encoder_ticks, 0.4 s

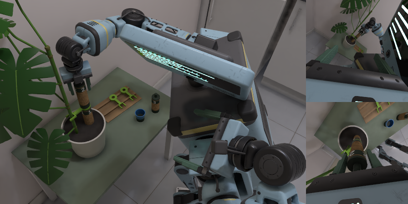R joints 126 24 -86 82 -84 98 120, 565 -119 382, 0 1 -100, -88 -47 0, 58. L joints 96 101 30 134 -33 84 64, 157 256 677, 71 -52 -47, -34 -84 41, 110. Torso joints 385. Base. Camera 224 615 1226, 4 -64 -77, -100 -8 2
3486,2326,1074,2979,1098,3165,3414,58,3145,3200,2385,3571,1674,3004,2773,110,385,0,0,2048

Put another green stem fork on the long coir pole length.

3479,2327,1084,2915,1077,3174,3031,58,3144,3201,2385,3571,1674,3004,2772,110,385,0,0,2048
